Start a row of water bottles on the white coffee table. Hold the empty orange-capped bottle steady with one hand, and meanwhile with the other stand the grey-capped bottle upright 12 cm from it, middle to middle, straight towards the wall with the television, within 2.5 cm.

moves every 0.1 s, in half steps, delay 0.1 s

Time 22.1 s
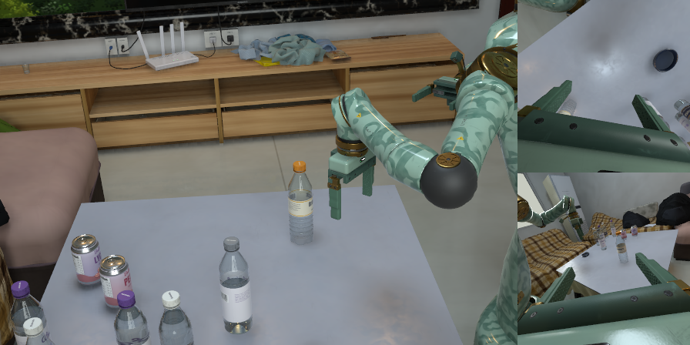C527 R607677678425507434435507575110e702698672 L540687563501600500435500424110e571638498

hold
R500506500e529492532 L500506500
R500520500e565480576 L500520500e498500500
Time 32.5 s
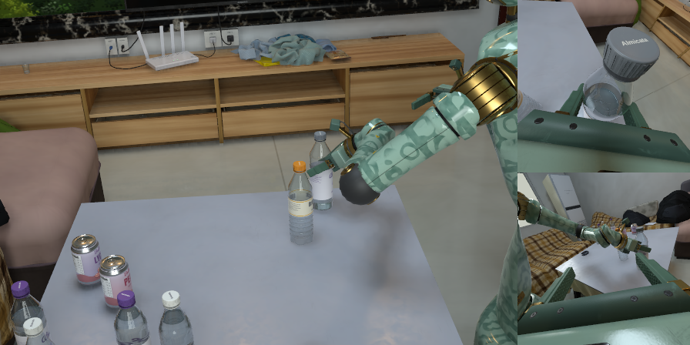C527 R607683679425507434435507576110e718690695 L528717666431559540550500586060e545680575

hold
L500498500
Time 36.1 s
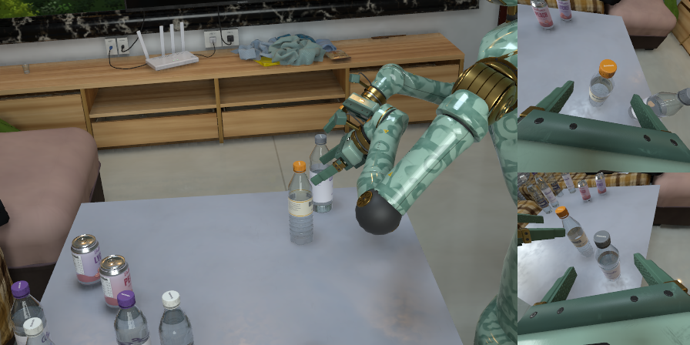C527 R542695669429559460451500587104e649685703 L526696622426564521527499596103e550678542

R493506498 L496510499
R479522491 L488532501
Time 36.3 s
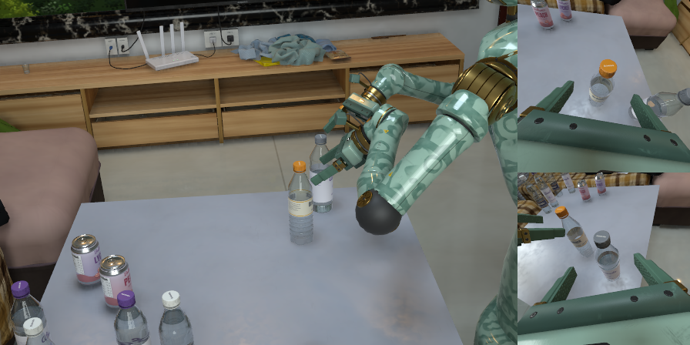C527 R542695669429559460451500587104e649685703 L526696622426564521527499596103e550678542

R467540484 L478556504
R458548482 L470570506498500500500
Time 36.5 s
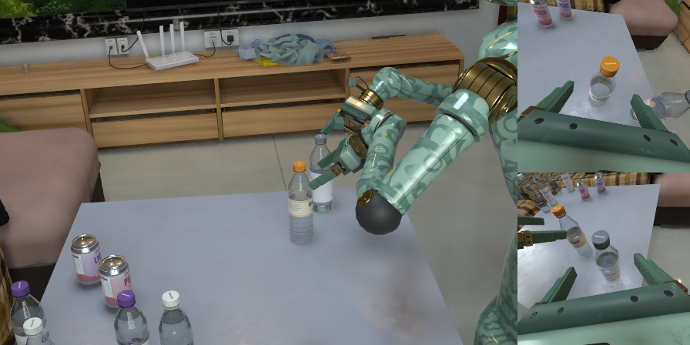C527 R538700668430559460451500587104e647686699 L524702622426564521527500596103e550677541

R456550480 L469574506
R458548482500502500500 L469570506
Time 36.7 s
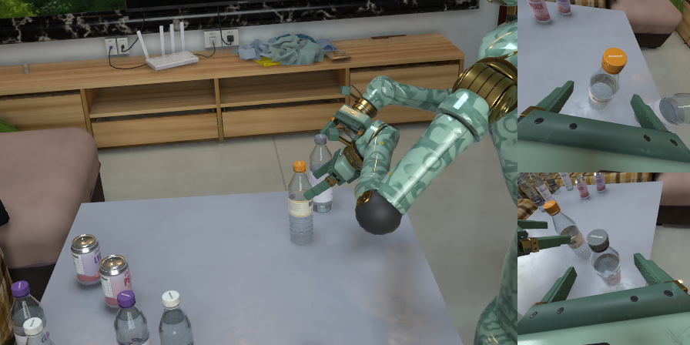C527 R535704666430559460451500587104e645686698 L521708623426564520526500596103e550677540

R464542482500502500492 L473560507500500500493
R469534485 L475548506
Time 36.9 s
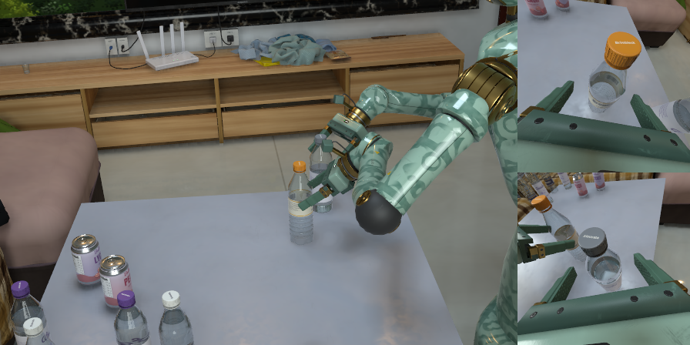C527 R530710664430559460451500587097e640686692 L517717624426564520526501597096e550677541

R476528488502500500485 L479538505500502500485
R483520490 L483528504
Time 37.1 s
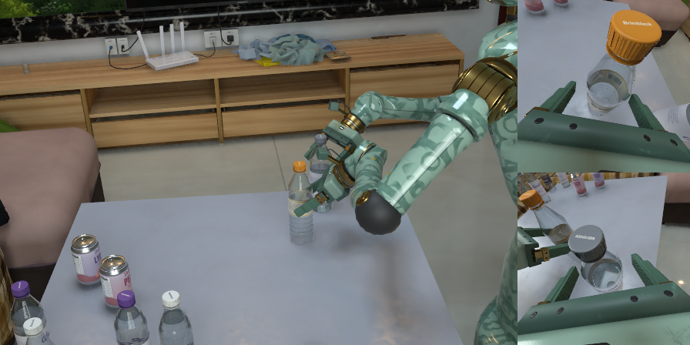C527 R527713662430559460451500587082e638685690 L515721624426564520526501596081e550678542

R488512495 L490516502
R495504497 L496504501502500500500
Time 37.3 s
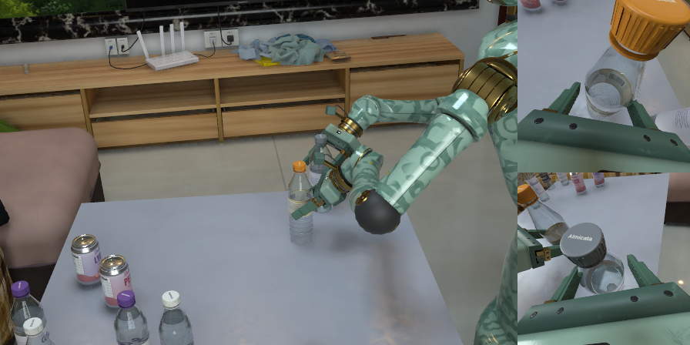C527 R525715662430559460451500587082e636685688 L513724625426564520527501596081e550678542

hold
hold
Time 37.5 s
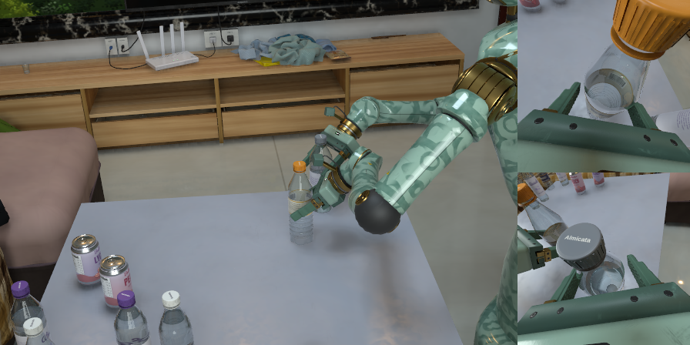C527 R525715662430559461451500587082e636685688 L513724625426564520527500596081e550678542

R500498500500500500476 L502500500500500500476
hold
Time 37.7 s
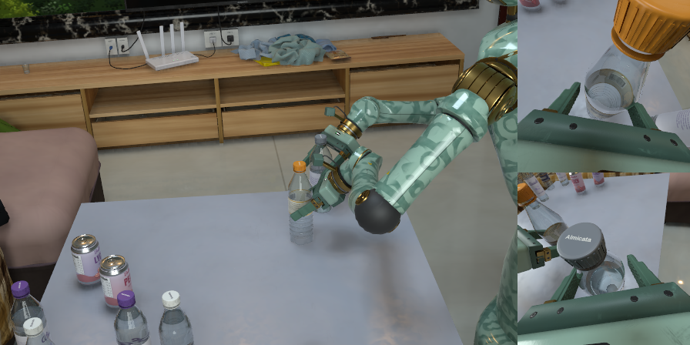C527 R525715662430559461451500587077e636685688 L513724625426564520527500596081e550678542

hold
L500498500
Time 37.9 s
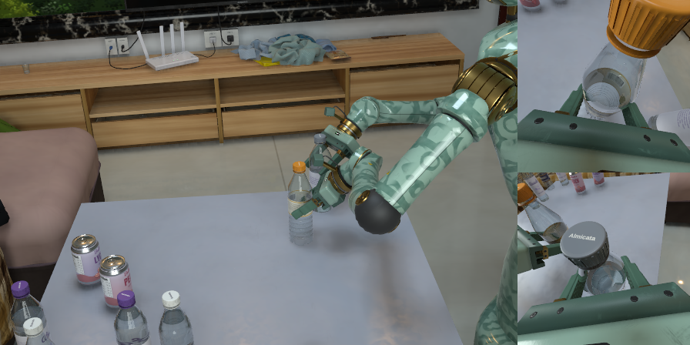C527 R525715662430559461451500587061e636685688 L513724625426564520527500596060e550678542

R502498500500500500495
hold
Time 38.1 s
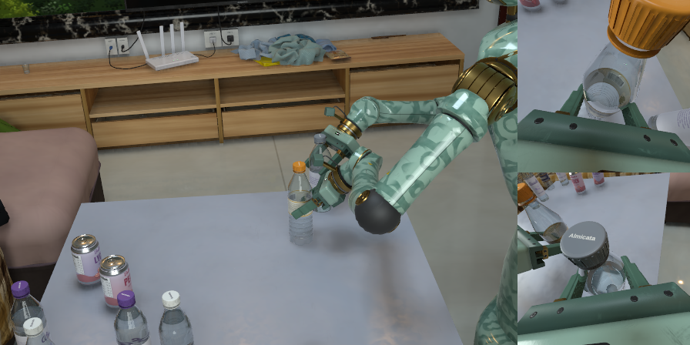C527 R525715662430559461451500587061e636685688 L513724625426564520527500596060e550678542

hold
hold
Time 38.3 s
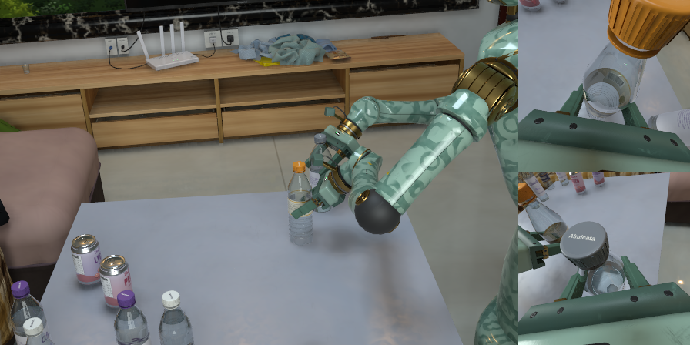C527 R525715662430559461451500587061e636685688 L513724625426564520527500596060e550678542

hold
hold
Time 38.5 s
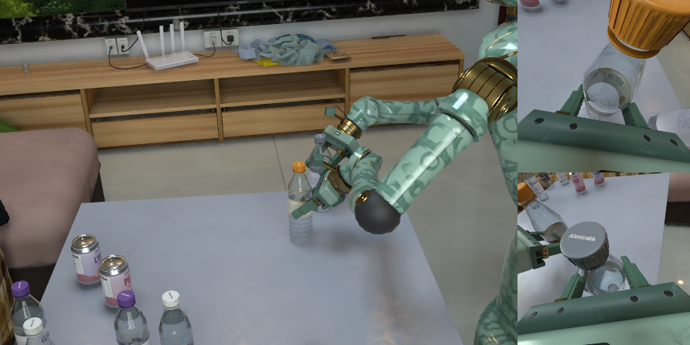C527 R525715662430559461451500587061e636685688 L513724625426564520527500596060e550678542

hold
R500496500
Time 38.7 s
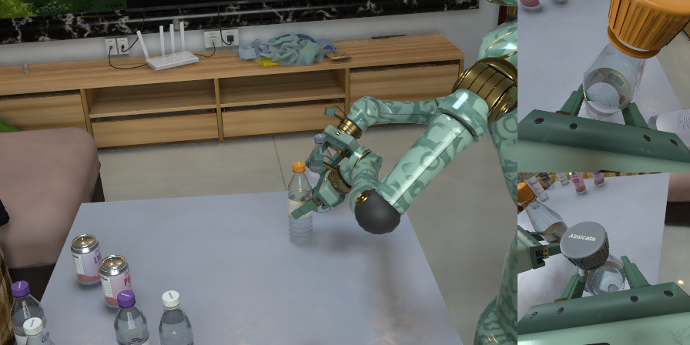C527 R525715662430559461451500587061e636685688 L513724625426564520527500596059e550678542

hold
hold
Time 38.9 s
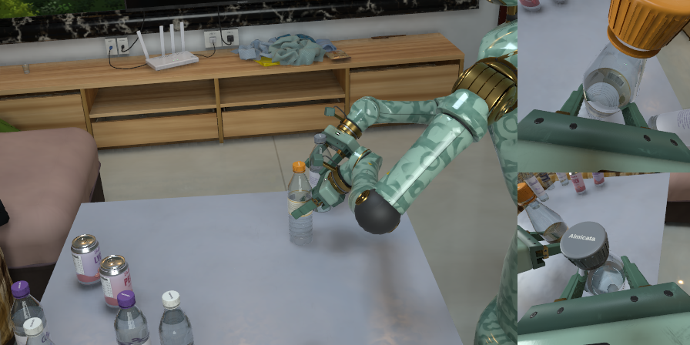C527 R525715662430560460451500587061e636685688 L513724625426564520527500596059e550678542

R498478499499502502504e501502496
R491460496499504502500
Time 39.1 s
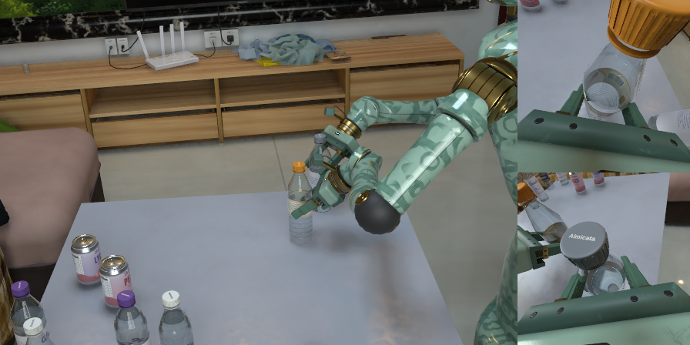C527 R525714662430559461451500587060e636685688 L513724625426564520527500596059e550678542

R472452489499510502500
R452460481500518502500
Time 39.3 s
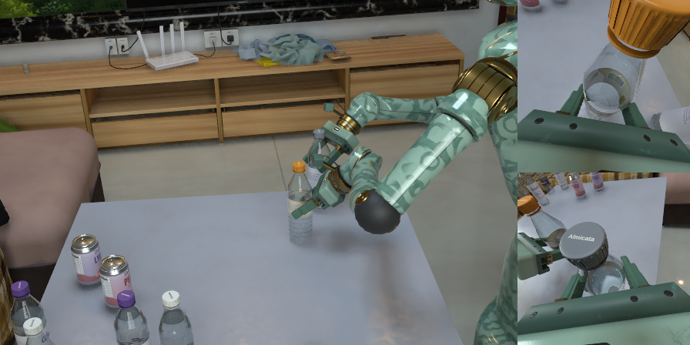C527 R522709661428558463454500589060e634683687 L513724625426564520527500596059e550678542

R442482476500520500500e452466473
R444504473500516500500e450460476
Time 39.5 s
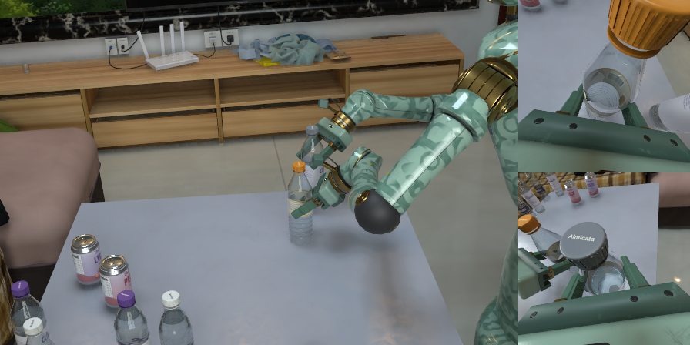C527 R516707658425558468460500592060e629680684 L513724625426564520527500596059e550678542

R453518477500512500500e456464474
R463522478500510500500e464470472
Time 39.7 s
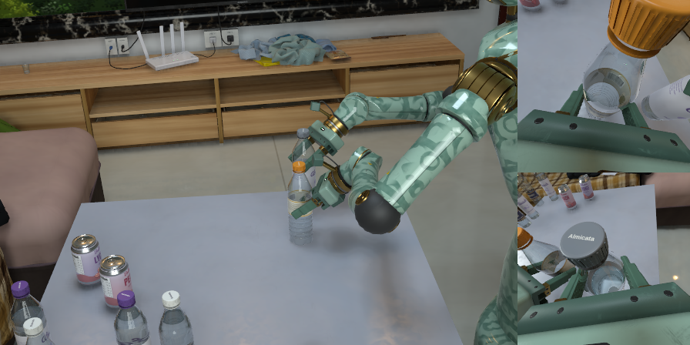C527 R511709656424558471465500593060e625676681 L513724625426564520527500596059e550678542

R473520484e471474474
R481514488e478478479
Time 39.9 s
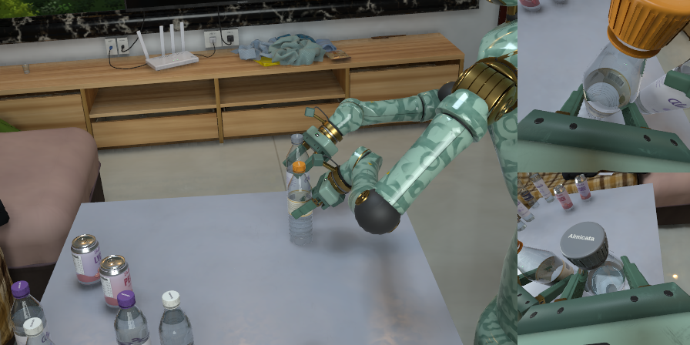C527 R507712654423558473467500594060e621673678 L513724625426564520527500596060e550678542

R490506494e487488489
hold
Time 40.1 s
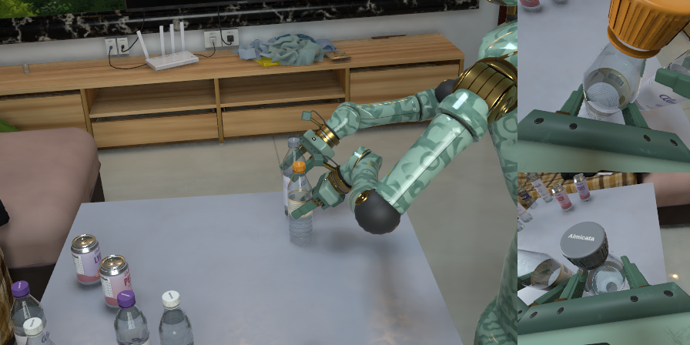C527 R506713653423558473467500594060e620672677 L513724625426564520527500596060e550678542

R502498500
hold
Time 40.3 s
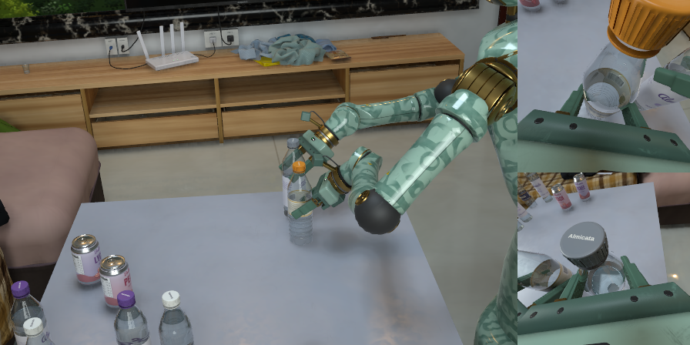C527 R506713653423558473467500594060e620672676 L513724625426564520527500596060e549678542

hold
R502502500
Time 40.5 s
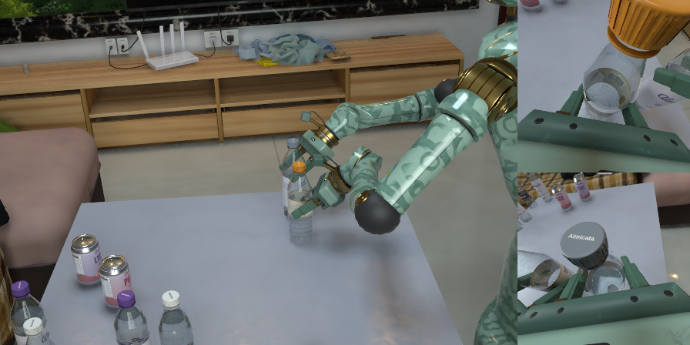C527 R506713653423558473467500594060e620672676 L513724625426564520527500596060e549678542

R502508500
R502510500e496494501
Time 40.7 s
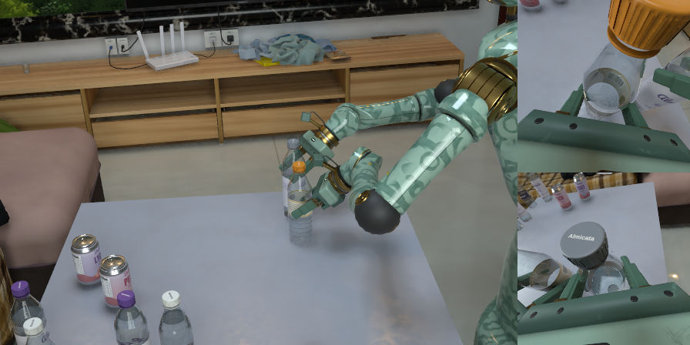C527 R506714653423558473467500594060e620672676 L513724625426564520527500596060e549678542

R502508500e497492503
R502506500e496496501
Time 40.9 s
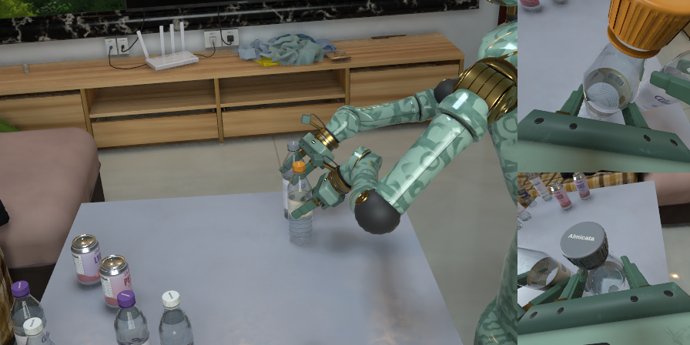C527 R506715653423558473467500594060e620672676 L513724625426564520527500596060e550678542

R502496500
hold
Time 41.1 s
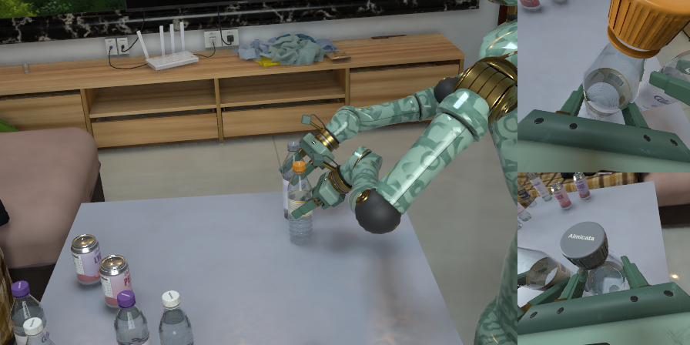C527 R506715653423558473467500594060e620671676 L513724625426564520527500596060e550678542

hold
hold
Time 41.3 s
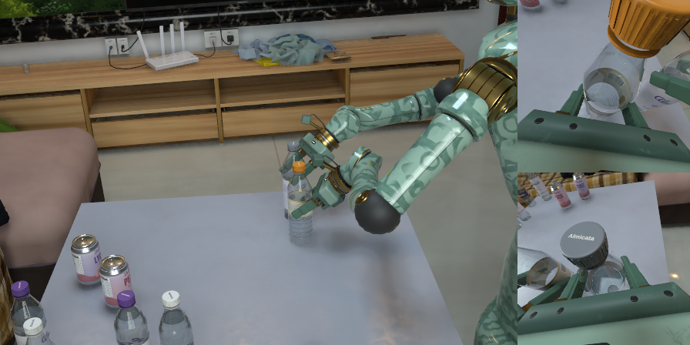C527 R506715653423558473467500594060e620671677 L513724625426564520527500596060e550678542

hold
R500496500
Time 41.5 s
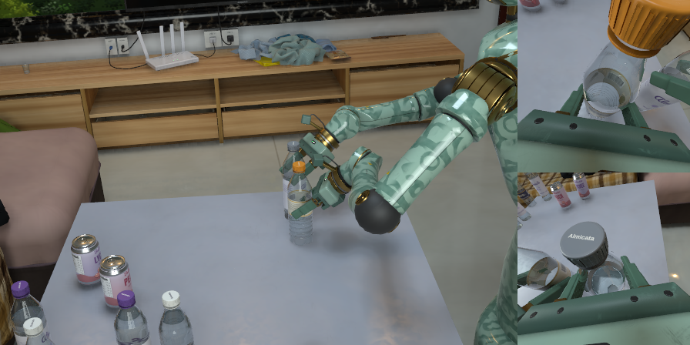C527 R506715653423558473467500594060e620671676 L513724625426564520527500596060e550678542

R500498500500500500524
hold
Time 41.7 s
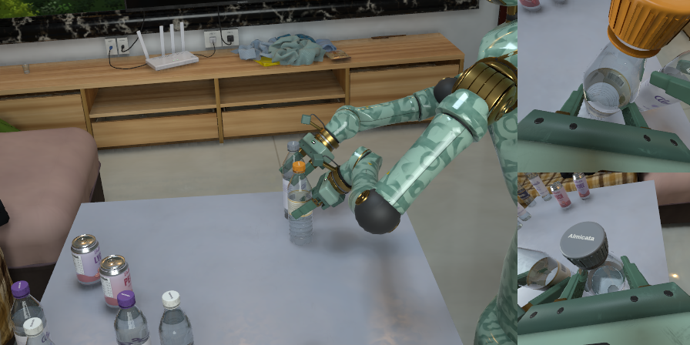C527 R506715653423558473467500594063e619671676 L513724625426564520527500596060e550678542

hold
hold
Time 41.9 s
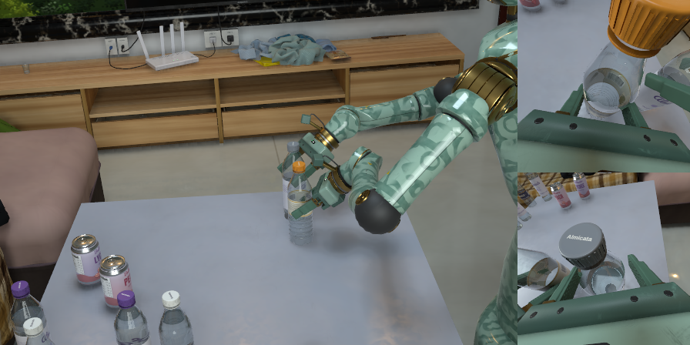C527 R506715653423558473467500594084e619671676 L513724625426564520527500596060e550678542

R504496501
R516486506
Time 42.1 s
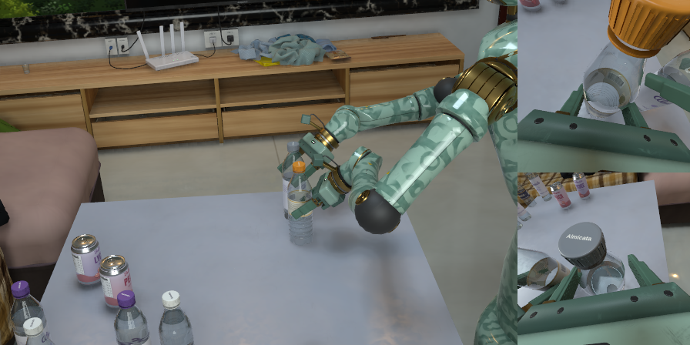C527 R506715653423558473467500594084e619671676 L513724625426564520527500596060e550678542

R532474510e528516553 L500498500500500500524
R550462516e541518570
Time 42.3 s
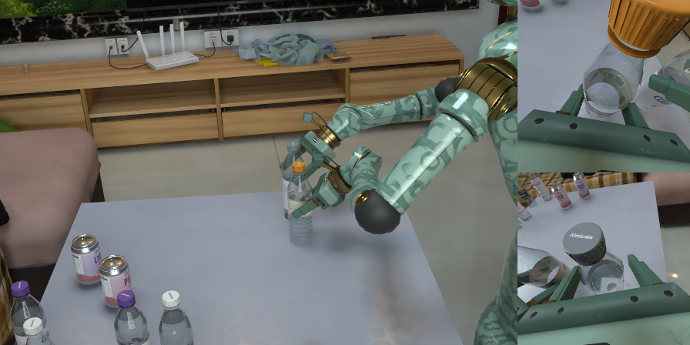C527 R509712654423558473467500594084e623673682 L513724625426564520527500596068e550678542

R560456518e548518574 L506496499
R565452520e549514568 L529494493
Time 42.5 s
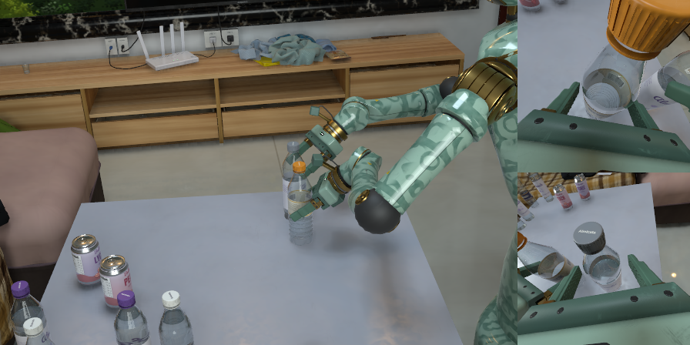C527 R515708656423558474467500595084e628675690 L513723625426564520527500596084e550678542

R563452521 L554494484
R558454518 L579492478
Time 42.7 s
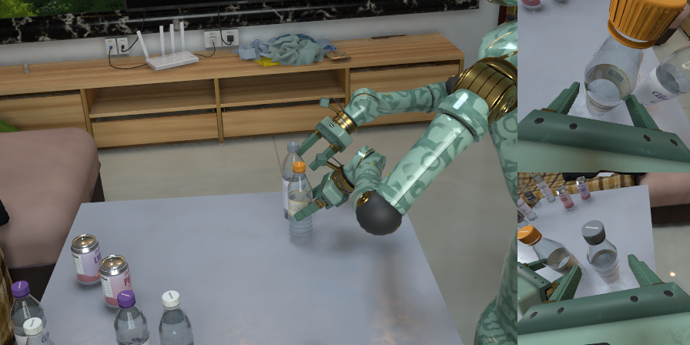C527 R522703659423558474467500595084e633676696 L519723623426564520527500596084e551679540

R552460516 L594492474
R543466514 L596492473
